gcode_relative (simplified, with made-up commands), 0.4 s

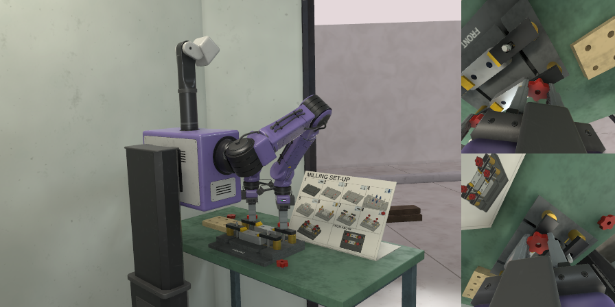R 407 -103 100, -1 0 -100, -70 -72 1, 38. L 407 65 99, 0 1 -100, 70 71 0, 38. Base. Camera -858 -1189 613, 67 73 -13, 73 -68 -4

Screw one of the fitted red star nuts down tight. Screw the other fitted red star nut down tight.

T1 G91 G1 X0.3 Y0.3 Z-0.1 A0.0 B0.2 C-2.9 S56.0
T2 G91 G1 X-0.3 Y0.0 Z-0.3 A-0.4 B0.3 C-2.6 S55.9
